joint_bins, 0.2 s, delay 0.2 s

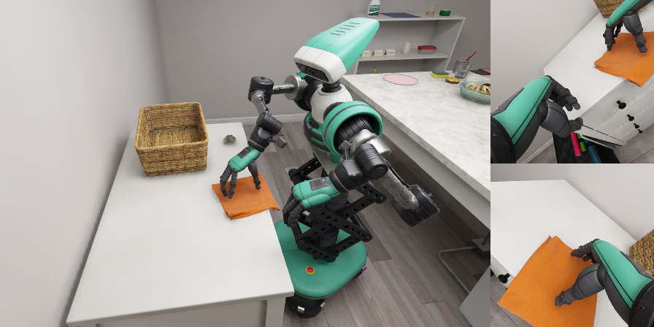R joints 111 -20 -88 68 64 -72 79, 455 314 30, -2 18 -98, 95 30 4, 91, tips 15 -6 125, 21 96 127, 4 104 126, -13 101 121, -27 98 106. L joints -29 59 84 113 93 -91 -14, 344 525 100, 14 -2 -99, -98 16 -14, 17, tips 15 -21 124, 22 -50 125, 4 -57 125, -12 -74 122, -28 -75 109. Torso joints 190. Camera 565 1049 634, -13 -82 -56, -99 15 1

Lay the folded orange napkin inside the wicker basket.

130 127 123 127 131 133 130 231 128 125 127 128 127 128 128 129 128 128 128 128 128 128 128 128 128 128 127 128 128 128 46 128 128 128 128 128 128 128 128 128 128 128 128 128 128 128 128
